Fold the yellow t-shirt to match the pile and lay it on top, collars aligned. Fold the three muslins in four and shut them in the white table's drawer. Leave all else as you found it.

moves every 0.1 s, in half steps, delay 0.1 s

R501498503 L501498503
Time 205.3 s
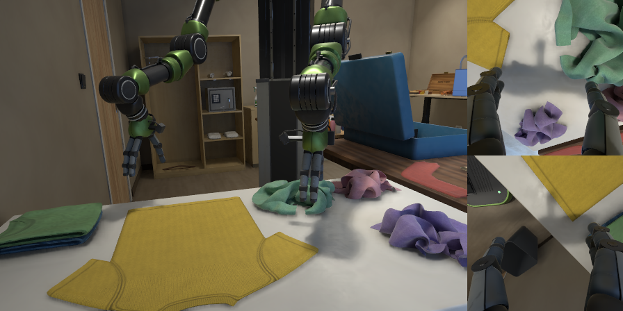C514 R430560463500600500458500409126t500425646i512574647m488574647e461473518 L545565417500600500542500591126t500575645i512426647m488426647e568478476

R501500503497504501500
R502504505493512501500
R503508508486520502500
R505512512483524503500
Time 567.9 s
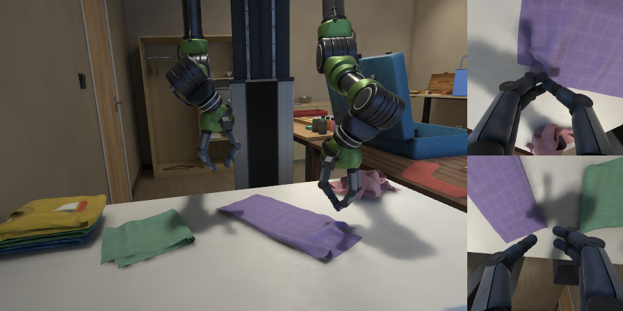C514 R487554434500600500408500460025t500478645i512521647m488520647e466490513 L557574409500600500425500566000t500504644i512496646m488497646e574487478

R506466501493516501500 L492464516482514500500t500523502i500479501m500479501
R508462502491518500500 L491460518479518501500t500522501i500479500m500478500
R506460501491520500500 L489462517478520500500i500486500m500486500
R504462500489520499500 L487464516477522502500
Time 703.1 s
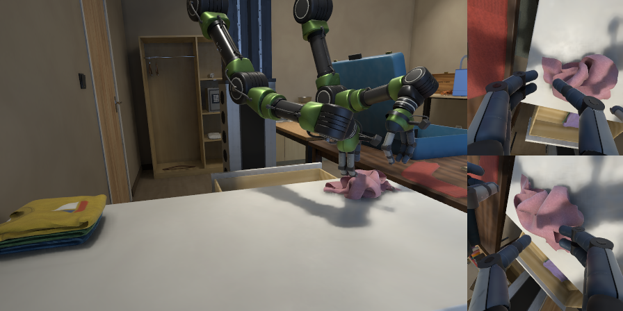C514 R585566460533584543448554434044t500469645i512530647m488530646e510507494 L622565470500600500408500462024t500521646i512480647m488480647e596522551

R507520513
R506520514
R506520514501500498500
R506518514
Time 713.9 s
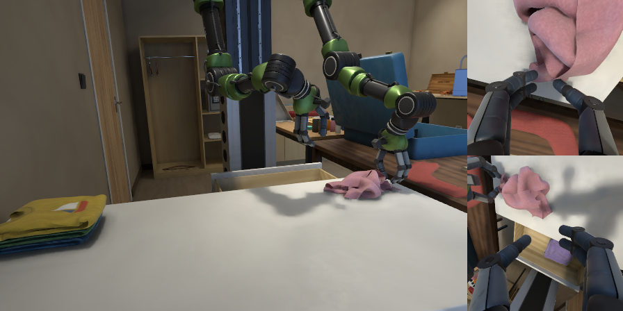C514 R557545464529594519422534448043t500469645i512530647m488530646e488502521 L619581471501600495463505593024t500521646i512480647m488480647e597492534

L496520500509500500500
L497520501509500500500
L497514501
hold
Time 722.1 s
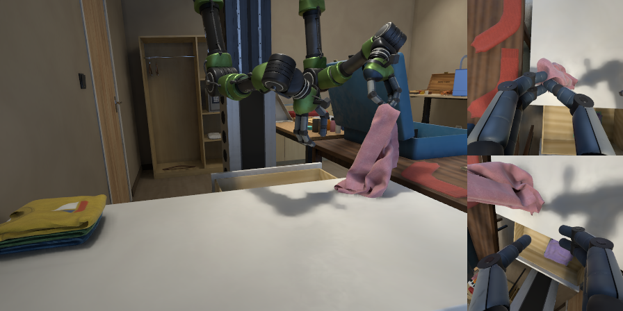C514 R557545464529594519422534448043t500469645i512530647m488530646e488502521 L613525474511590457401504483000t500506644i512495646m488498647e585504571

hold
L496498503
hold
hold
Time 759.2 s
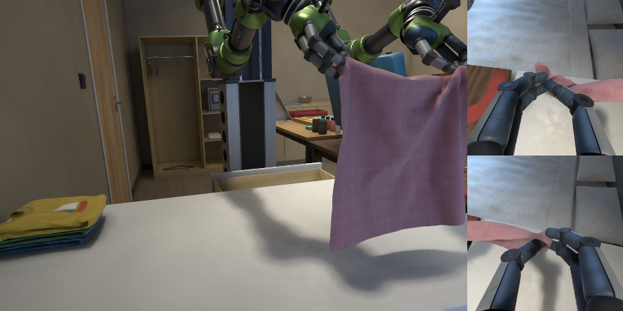C514 R545499378525568431411487455000t500500644i512509642m488506647e492486488 L606503393518568429403500476000t500506644i512495646m488497647e594484520

R492568525 L496566525
R487562543 L492562543
R485548555502500501500 L490548555502500501500
R483534568 L483534568504500502500
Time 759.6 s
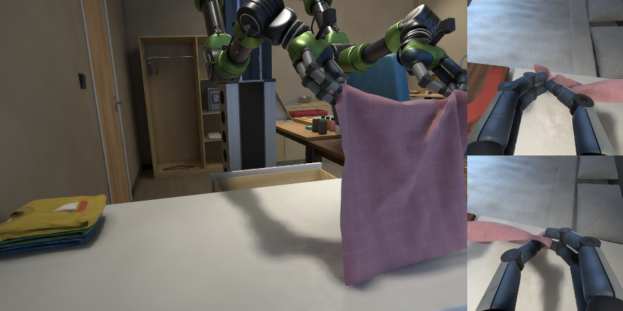C514 R543510380525567430411487455000t500500644i512509642m488506647e490490493 L605514395518567428403500476000t500506644i512495646m488497647e593487524

R482528579504500502500 L481528578504500502500
R481528580505500503500 L481530582505500503500
R482530579506500501500 L481532580506500501500
R481536576508500502500 L482536574506500501500
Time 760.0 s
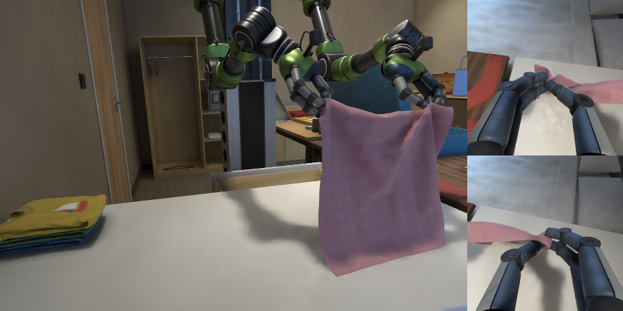C514 R540517393525569432412487455000t500500644i512509642m488506647e487496504 L602520408517569430403500476000t500506644i512495646m488497647e591494536

R483540572508500502500 L482540571506500501500
R482544570 L482544570508500502500
R483546568506500501500 L482544570508500502500
R483546568506500501500 L483546568
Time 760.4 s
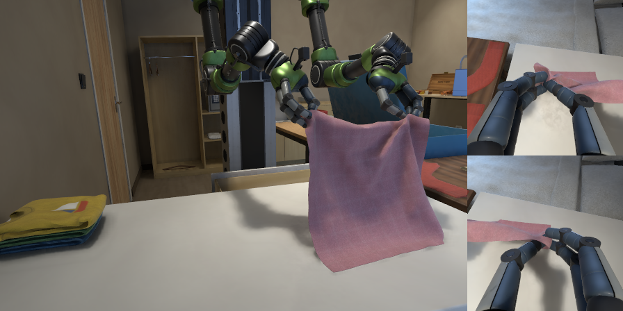C514 R537524406524572435412488455000t500500644i512509642m488506647e484500516 L599528421517572433403500476000t500506644i512495646m488497647e588499547

R484546566506498501500 L483546568505500503500
R484548566506498501500 L485548564505500503500
R484550562505500503500 L486548562506500501500
R485554560505500503500 L485550560
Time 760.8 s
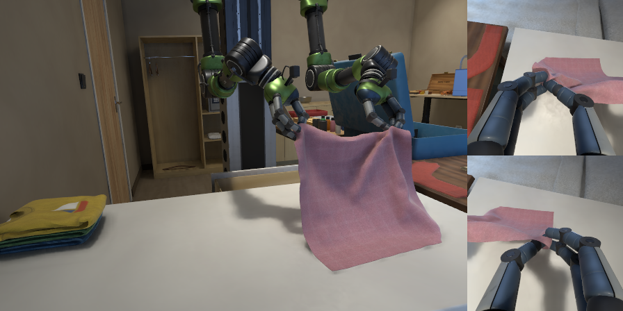C514 R534532418524574438412490454000t500500644i512509642m488506647e481503526 L596536433516575435403500476000t500506644i512495646m488498647e586502558

R485554560505500503500 L485548560504500500500
R486554558504500500500 L486548558504500502500
R486552558504500500500 L486546558504500502500
R486552558504500500500 L486548558504500500500
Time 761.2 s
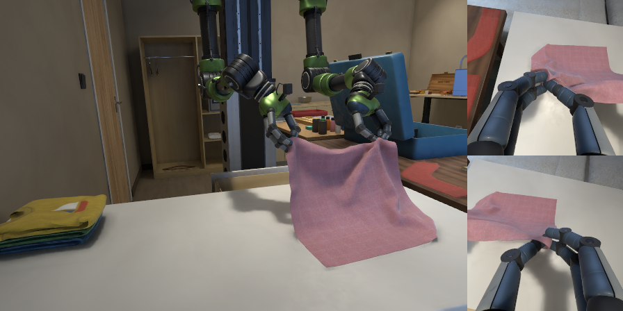C514 R531542428523577440412490454000t500500644i512509642m488506647e478504536 L593545443515577438403500476000t500506644i512495646m488498647e583504567

R486550558504500502500 L484546557506500501500
R487548556504500502500 L485544555
R487548556504500502500 L486542554504500502500
R488546554506500501500 L488540554504500502500
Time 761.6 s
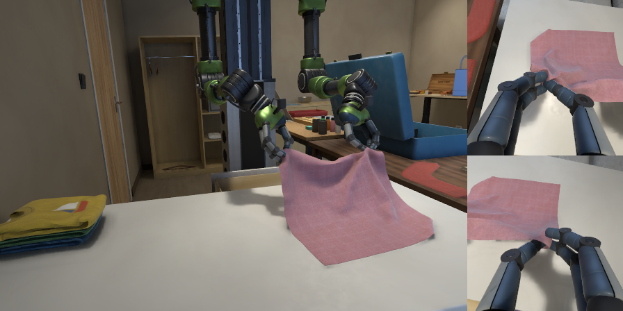C514 R529552438522578442412490453000t500500644i512509642m488506647e476504545 L590554453515579440403500476000t500506644i512495646m488498647e582505576

R486546554 L488540554505500503500
R486544554506500501500 L488538554506500501500
R486544554 L487536552
R487540552504498502500 L487536552504500500500
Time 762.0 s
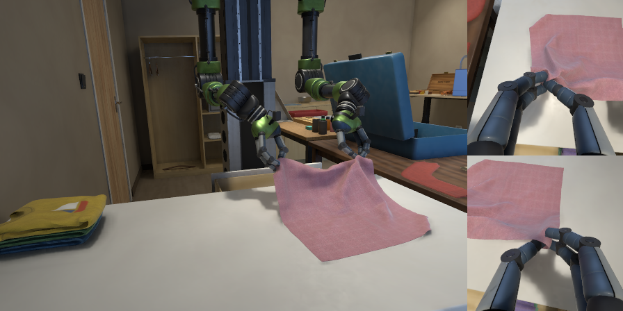C514 R526560448522580444412491453000t500500644i512509642m488506647e473504553 L588561463514580442403500476000t500506644i512495646m488498647e580504583

R487538552504498502500 L488534550504500502500
R488536550504500500500 L488532550504500502500
R489532548504500500500 L488530550504500502500
R488530550504500500500 L488526550504500500500
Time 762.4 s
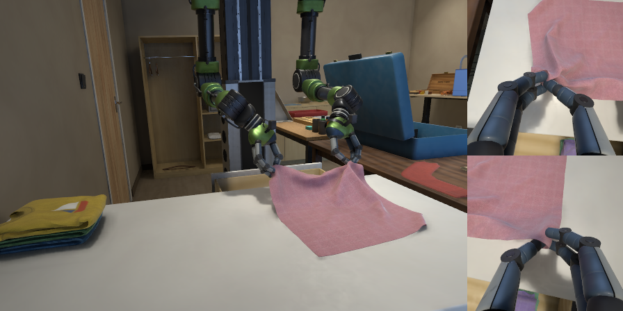C514 R524567457522582447412492452000t500500644i512509642m488506647e471503559 L586568472513582444403500476000t500506644i512495646m488498647e579504590

R486526549504500502500 L488526550504500500500
R486524549504500502500 L486522549
R488520546 L488522546502500501500
R493512532 L491512531502500501500
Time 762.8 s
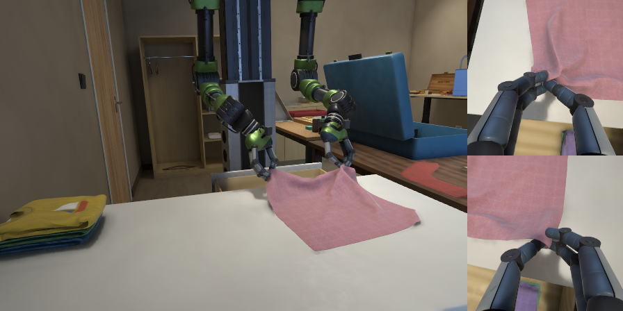C514 R522573465521583449413493452000t500500644i512509642m488506647e469501565 L584573481513583446403500476000t500506644i512495646m488498647e577503596

L496506516
hold
R500500500
hold
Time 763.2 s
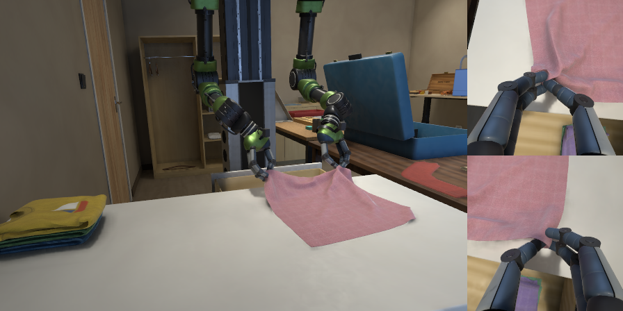C514 R521574469521583449413493452000t500500644i512509642m488506647e468501568 L583574485513584447403500476000t500506644i512495646m488498647e577502599

hold
hold
hold
R499500502 L500500504502500501500
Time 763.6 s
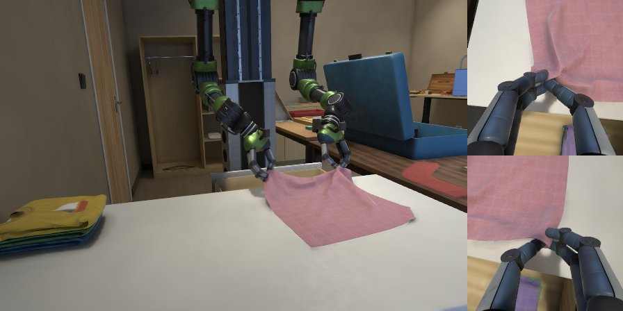C514 R521575469521583449413493452000t500500644i512509642m488506647e468501567 L583574484513584447403500476000t500506644i512495646m488498647e577502599

R497504501 L499504506504498502500
R494506499 L500506509506498501500
R493506501500498500500 L499508511508498502500
R493506501 L499508511508498502500
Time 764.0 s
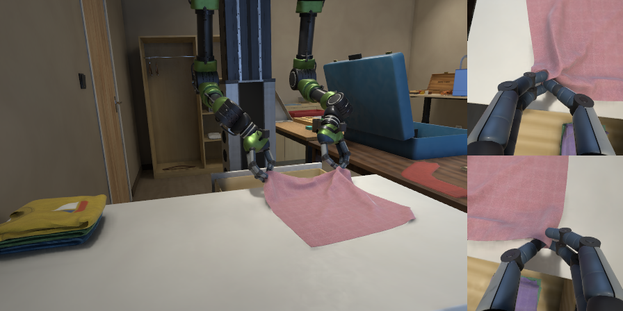C514 R520575469521583449413493452000t500500644i512509642m488506647e469501567 L583575486513585449403500475000t500506644i512495646m488498647e577502599

R493508501499498502500 L499508511507498504500
R493508501 L497508510507498504500
R493508501501498503500 L497508510507498504500
R493508501 L498510508508498502500
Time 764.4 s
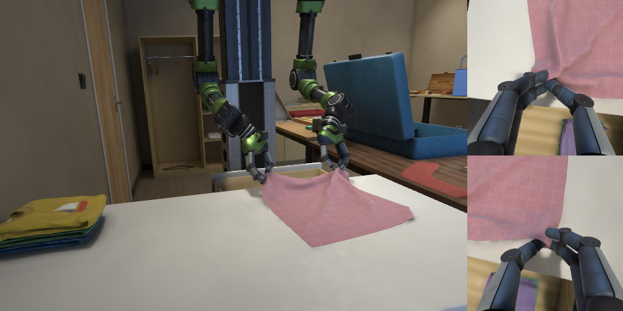C514 R519577469521583449413492451000t500500644i512509642m488506647e469501567 L582577487511588453403499474000t500506644i512495646m488498647e577502599

R493508501 L500510509508498502500
R494508504499498502500 L498510508508498502500
R494508504 L497510510509498505500
R494510504499498502500 L497510510509496505500
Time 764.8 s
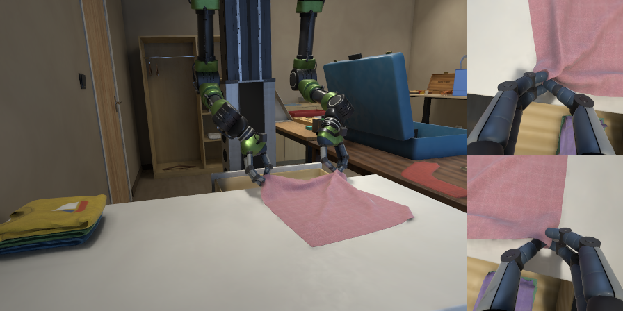C514 R518578469521584449414491450000t500500644i512509642m488506647e470501567 L582579489511590458404499473000t500506644i512495646m488498647e577502598

R492510503499496502500 L498510508512496504500
R493510501 L498510508512494504500
R493510501499496502500 L498510508513494505500
R495510502 L498510508512494506500
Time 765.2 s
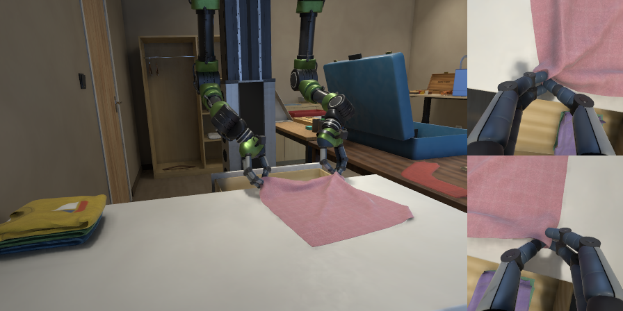C514 R517580469521584449415490448000t500500644i512509642m488506647e470501567 L582581490509593464405498470000t500506644i512495646m488498647e578503596

R494508504499498502500 L499506506511496505500
hold
hold
L499500502
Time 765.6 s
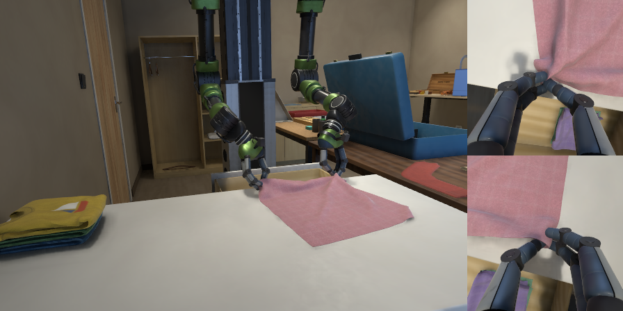C514 R516582470521584449416489447000t500500644i512509642m488506647e471501567 L582582491507595470405497468000t500506644i512495646m488498647e578503594

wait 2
Rt500484501i500507506m500510500 Lt500481489i500514492m500516491
Rt500473500i500516506m500520499 Lt500495495i500502497m500502496
Rt500472500i500519506m500523499 Lt500511500i500488500m500488499
Rt500485501i500510502m500513500 Lt500517501i500484501m500482500
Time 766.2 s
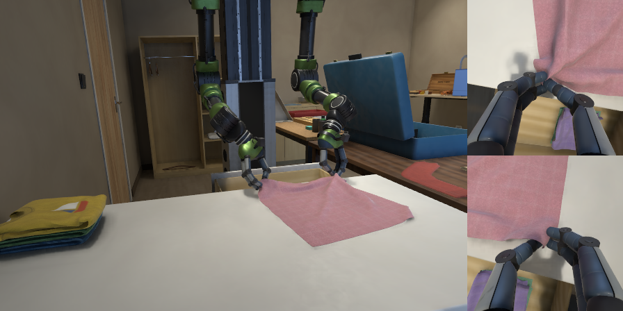C514 R516582470521584449416489447008t500488645i512514646m488512646e471501567 L582582491507595470405497468000t500506644i512494646m488497646e578503594

Rt500498501i500502500m500502501 Lt500519503i500484502m500481501
Rt500504501i500498499m500497501 Lt500510502i500491501m500488501
Lm500495501
hold
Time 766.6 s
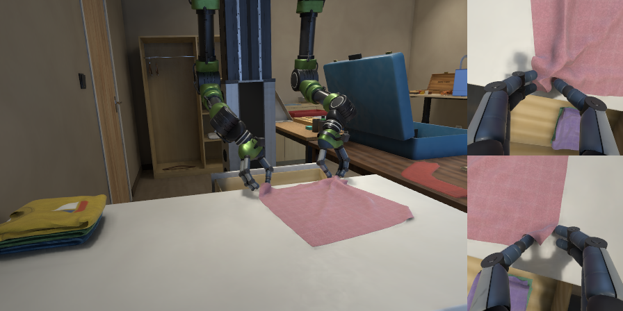C514 R516582470521584449416489447032t500475645i512523647m488524647e471501567 L582582491507595470405497468028t500523645i512479647m488478646e578503594

Lt500499500m500501500
Lm500501500
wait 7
R488490523 L495486513496502498500
R479480541 L493470523495506497500
R478470543500496504500 L494458524494512495500
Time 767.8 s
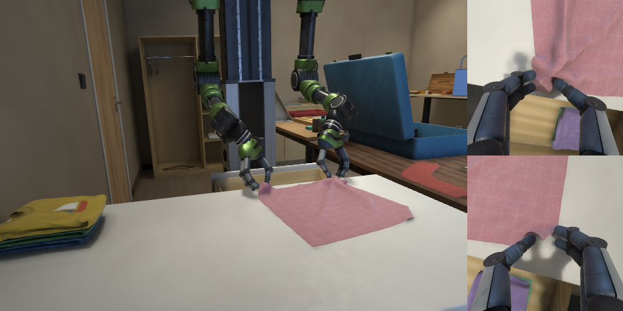C514 R516581470521584449416489447028t500477645i512523647m488522647e471501567 L581582492508595470405497468028t500523646i512478647m488478647e578503595

R486460522500492509500 L498450513496518491500
R500450496502488514500 L506444496497524489500
R510444476503484520500 L514440482499530488500
R516444459504482522500 L522444471500534487500
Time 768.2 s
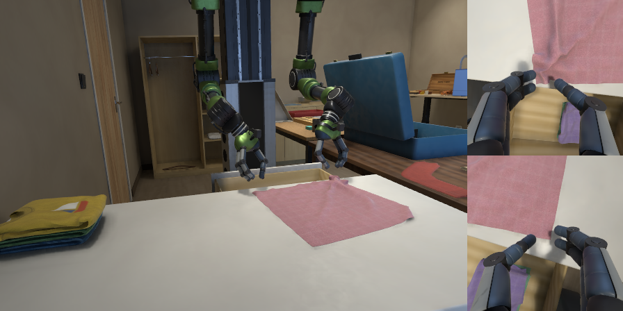C514 R513575475519585450419485444028t500477645i512523647m488522647e470499573 L581573494509594466403501478028t500523646i512478647m488478647e577502599

R520450452503482524500 L524450463500536487500
R522460448504478522500 L524464461501536485500
R525472447503476520500 L524476458501536485500
R524480445503472517500 L524486458501536485500
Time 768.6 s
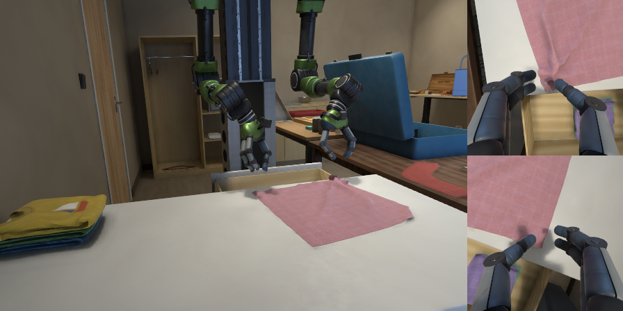C514 R516566467513588454429476434028t500477645i512523647m488522647e470502563 L585564488509593463400509499028t500523646i512478647m488478647e578503592

R525486443501472516500 L523490455501536485500
R526488441502470514500 L522492453502536483500
R526490439502472514500 L521494450504536484500
R527490438500472513500 L521494450503534486500
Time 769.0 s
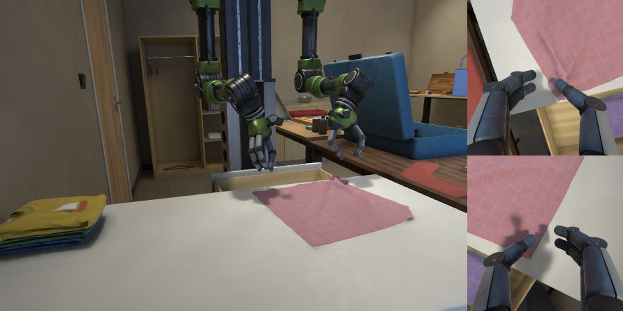C514 R521563457511590457444470423028t500477645i512523647m488522647e474504548 L589562480510592462404519522028t500523646i512478647m488478647e580504581

R528490436500474513500 L522494448503534486500
R528492436500476513500 L521494450502532487500
R529494439501476512500 L519496449502530487500
R527496442501478512500 L517496453502526487500
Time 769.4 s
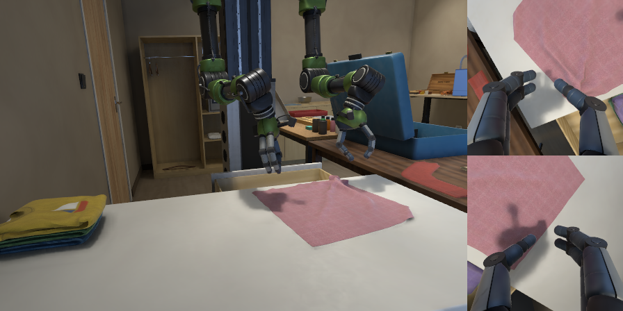C514 R526562445511591459460466415028t500477645i512523647m488522647e480504533 L593562470509592461413526542028t500523646i512478647m488478647e583504569

R525496447500480509500 L516498456501524489500
R515496465501488507500 L510498471499516493500
L505498487
R501498498
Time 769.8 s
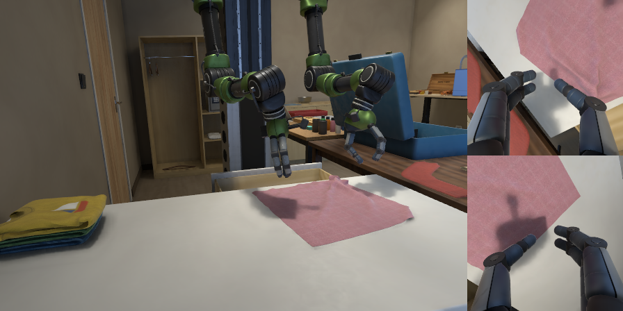C514 R530561435510591461473464410028t500477645i512523647m488522647e486502521 L596561462509591461422531554028t500523646i512478647m488478647e585503559

hold
hold
R499500502 L499500502
R499510502e501510498 L500510500e500510496
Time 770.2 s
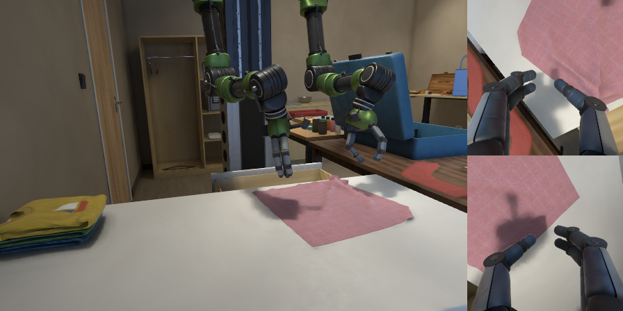C514 R530561435510592461474464410028t500477645i512523647m488522647e486502521 L596561462510591460423532555028t500523646i512478647m488478647e585503559

R499524502e501526498 L500524500e500524496
R499538502e501540498 L499538502e501540498
R499538502e501542498 L499538502e501542498
R499526502e501530498 L499526502e501530498
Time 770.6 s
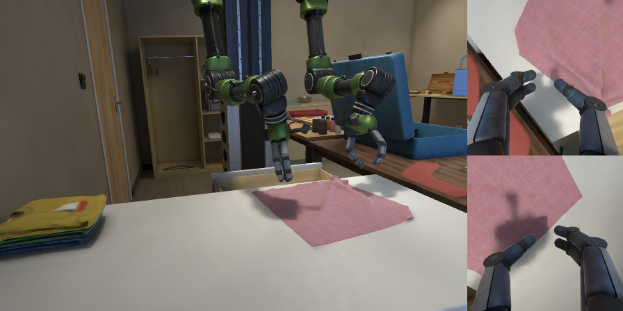C514 R530565435510592461474465410028t500477645i512523647m488522647e486505521 L596565462510591460423532555028t500523646i512478647m488478647e586506559

hold
hold
hold
R498510499505492503500i500499500m500499500 L497510501507508499500i500501500
